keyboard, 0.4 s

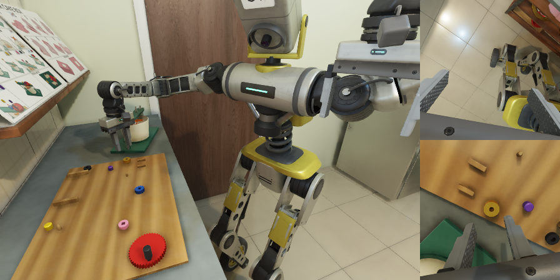R -340 358 706, 0 100 0, -52 0 -85, 39. L 257 132 339, 0 100 0, -67 0 74, 110. Base. Camera 441, -1 44 90, 100 3 0

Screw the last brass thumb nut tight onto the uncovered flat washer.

R> d3 f23 s6 q15
